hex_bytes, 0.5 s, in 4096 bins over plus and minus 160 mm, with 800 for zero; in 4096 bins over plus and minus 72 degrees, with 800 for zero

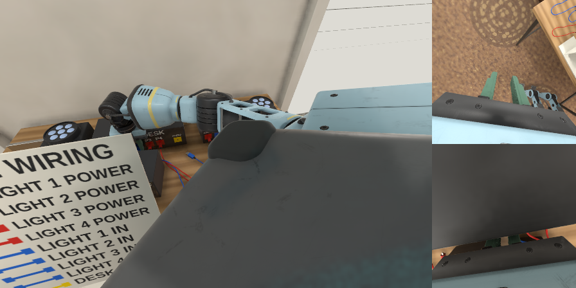R -309 519 443, -2 100 6, 97 0 24, 14. L -464 234 -461, -29 94 18, 54 0 84, 30. Base. Head -58 48. Camera 565, 0 74 67, 100 0 0

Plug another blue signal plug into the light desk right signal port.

8217FA8058048057FFC3C800800800800800800B96800800800800800
